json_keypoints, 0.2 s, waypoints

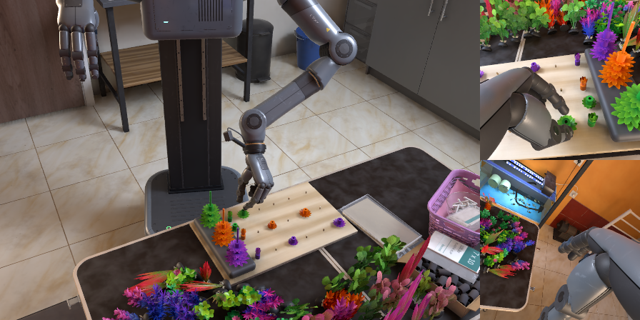R 500 -234 515, 0 0 -100, 100 0 0, 96, tips 17 -13 122, 29 106 123, 6 107 125, -18 107 121. L 458 105 56, 16 -43 -89, -81 -57 13, 6, tips 16 -31 124, 25 -62 125, 6 -44 75, -13 -40 66. Camera 1417 -81 929, -79 14 -60, 15 99 3
{"right": {"points": [499.8, -233.8, 634.9, 441.8, -233.8, 514.9, 557.8, -233.8, 514.9], "thumb": [16.9, -12.7, 121.9], "index": [29.1, 106.0, 123.5], "middle": [5.6, 107.0, 124.6], "ring": [-18.0, 106.8, 121.1]}, "left": {"points": [439.1, 157.2, 162.4, 447.3, 97.9, 57.7, 468.4, 112.5, 54.2], "thumb": [16.5, -30.6, 124.0], "index": [24.9, -62.1, 125.1], "middle": [5.6, -44.0, 74.5], "ring": [-13.1, -40.3, 66.4]}}

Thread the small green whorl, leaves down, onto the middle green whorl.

{"right": {"points": [500.2, -233.9, 634.7, 442.2, -234.0, 514.7, 558.2, -234.0, 514.6]}, "left": {"points": [438.6, 157.9, 161.3, 446.6, 98.5, 56.6, 467.7, 113.2, 53.1], "thumb": [16.6, -31.2, 124.0], "index": [24.6, -61.6, 125.2], "middle": [5.6, -44.0, 74.1], "ring": [-13.1, -40.3, 66.5]}}
